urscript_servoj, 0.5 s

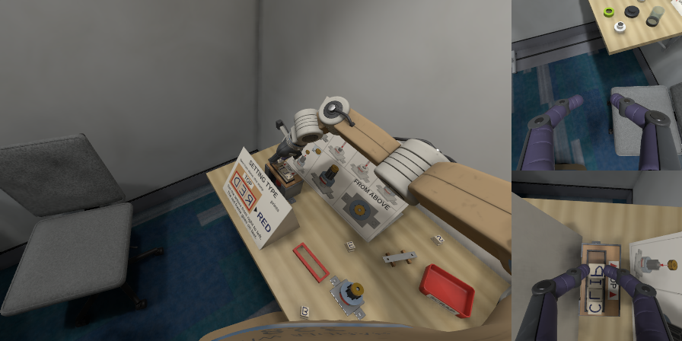R joints 54 18 -39 51 -58 -46 156, 586 -240 132, 41 9 -91, 26 -97 2, 16, tips 0 -17 146, 0 16 146. L joints 32 43 1 65 26 -90 132, 389 744 246, -1 61 -79, 100 1 -1, 37, tips 0 27 146, 0 -27 146. Torso joints 629. Base. Head -15 49. Camera 92 -18 696, 63 -17 -76, -26 -97 0
servoj([0.9494, 0.3144, -0.6802, 0.8925, -1.0038, -0.8021, 2.7260]) # right
rq_move(222) # right
set_thumb([0.000, -0.017, 0.146]) # right
set_index([0.000, 0.016, 0.146]) # right
servoj([0.5576, 0.7568, 0.0205, 1.1422, 0.4465, -1.5787, 2.3084]) # left
rq_move(180) # left
set_thumb([0.000, 0.027, 0.146]) # left
set_index([0.000, -0.027, 0.146]) # left
set_torso([0.629])
set_base([0.000, 0.000, 0.0000])
set_head([-0.2613, 0.8562])

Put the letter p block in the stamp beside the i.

servoj([0.9056, 0.2861, -0.7219, 0.9218, -0.8784, -0.8923, 2.6519]) # right
rq_move(252) # right
set_thumb([0.000, -0.005, 0.141]) # right
set_index([0.000, -0.002, 0.139]) # right
servoj([0.5582, 0.7581, 0.0193, 1.1445, 0.4468, -1.5817, 2.3083]) # left
rq_move(181) # left
set_thumb([0.000, 0.026, 0.146]) # left
set_index([0.000, -0.026, 0.146]) # left
set_base([0.000, 0.000, -0.0002])
